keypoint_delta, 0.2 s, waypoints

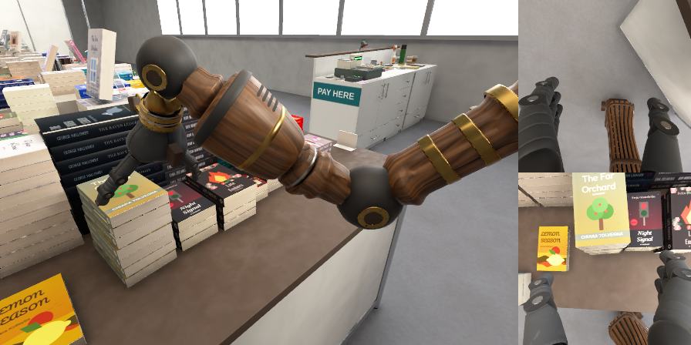R -203 249 447, -36 89 29, 67 4 74, 126, tips 0 -86 139, 23 84 141, 0 84 140, -23 84 141. L -243 379 -164, 0 100 0, 4 0 100, 126, tips 0 76 145, 23 -74 147, 0 -74 147, -23 -74 147. Camera 510, -1 46 89, 100 1 0

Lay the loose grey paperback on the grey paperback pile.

R538502464494495506493494506t500500500i500500500m500500500r500500500
